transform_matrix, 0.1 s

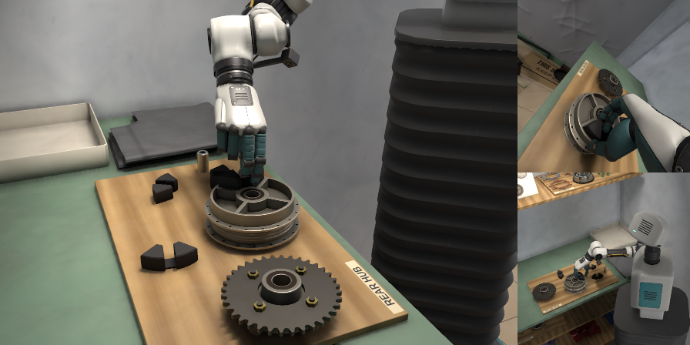R 419 -359 93, 9 -3 -100, 86 50 7, 30, tips 18 17 125, 21 73 125, 6 52 121, -10 42 57, -21 41 52. Base. Camera 1164 -125 471, -86 -25 -44, -28 96 0
matrix: -0.493 0.865 0.094 0.419 0.867 0.497 -0.031 -0.359 -0.073 0.067 -0.995 0.093; gripper: 0.030; thumb: 0.018 0.017 0.125; index: 0.021 0.073 0.125; middle: 0.006 0.052 0.121; ring: -0.010 0.042 0.057; little: -0.021 0.041 0.052
base: 0.000 0.000 0.000

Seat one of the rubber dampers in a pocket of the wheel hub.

matrix: -0.493 0.865 0.095 0.420 0.867 0.498 -0.031 -0.359 -0.074 0.067 -0.995 0.104; gripper: 0.036; thumb: 0.015 0.021 0.124; index: 0.024 0.073 0.126; middle: 0.006 0.071 0.126; ring: -0.010 0.040 0.066; little: -0.020 0.039 0.059
